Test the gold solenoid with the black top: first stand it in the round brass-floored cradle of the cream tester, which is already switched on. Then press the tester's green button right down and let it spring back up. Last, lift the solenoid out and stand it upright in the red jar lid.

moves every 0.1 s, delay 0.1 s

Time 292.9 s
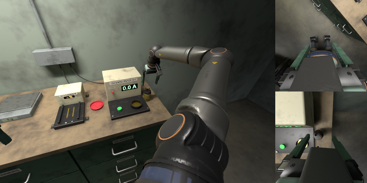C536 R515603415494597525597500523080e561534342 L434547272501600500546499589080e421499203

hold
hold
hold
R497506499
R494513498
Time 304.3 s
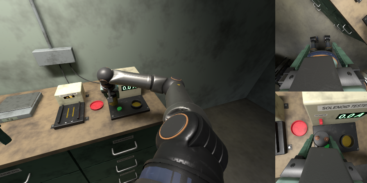C536 R457608388493588548599500516051e532567353 L434547272501600500546500589080e421499202

R450508512501491501500
R457511516501492501500
R465512517501493501500
R478512512
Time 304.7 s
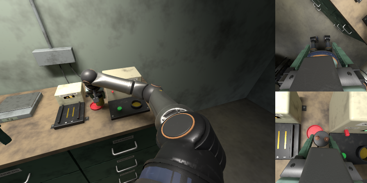C536 R435612392487587547596499527051e512573351 L434547272501600500546500589080e421499202

R490509507501498501500
R497504503501499501500
hold
hold
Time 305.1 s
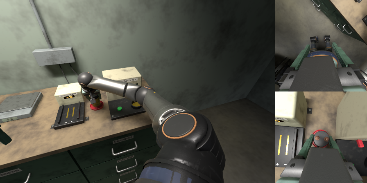C536 R428617396484587547595500532051e507574350 L434547272501600500546500589080e421499202

hold
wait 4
R500499501
R499501503
R498505502
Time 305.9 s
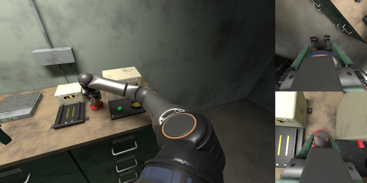C536 R428618397484587547595500531051e507575350 L434547272501600500546500589080e421499202

R499508500
R501508499
R501505499
R501503499
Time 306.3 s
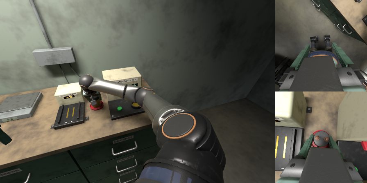C536 R428621397484586548595500531051e507576350 L434547272501600500546500589080e421499203

hold
hold
R500502500499500499517
R500499500
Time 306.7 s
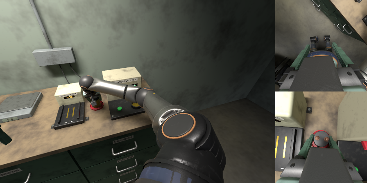C536 R428621397484586548595500531051e507576350 L434547272501600500546499589080e421499203

R501495497
R502488493
R504478488
R506469483
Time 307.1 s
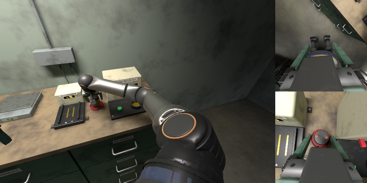C536 R429616394484586548595500531068e508574351 L434547272501600500546499589080e421499203

R507461478
R507458477
R506461478499500500500e500492502
R505467481
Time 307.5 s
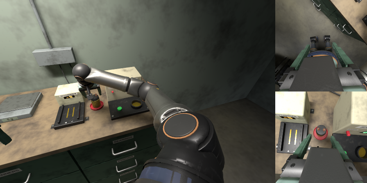C536 R432599385484586548595500531068e510570352 L434547272501600500546499589080e421499203

R504477486
R503486493
R501493497e501494502
R500498499
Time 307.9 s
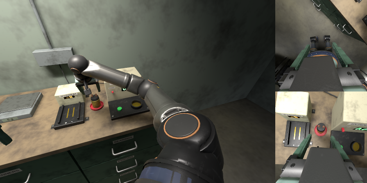C536 R433591381484587547595500531068e509567353 L434547272501600500546500589080e421499203

hold
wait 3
R499501500
hold
hold
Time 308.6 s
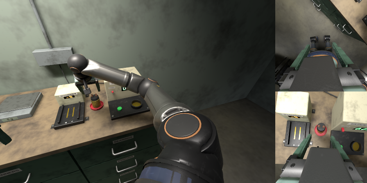C536 R433591381484587547595500531068e509567353 L434547272501600500546499589080e421499203

hold
hold
hold
hold
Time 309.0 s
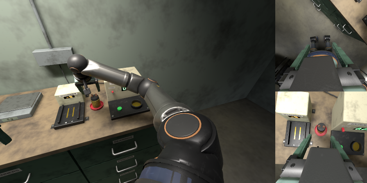C536 R433591381484587547595500531068e509567353 L434547272501600500546499589080e421499203

hold
hold
hold
hold
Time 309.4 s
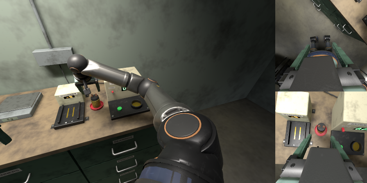C536 R433591381484587547595500531068e509567353 L434547272501600500546499589080e421499203

done
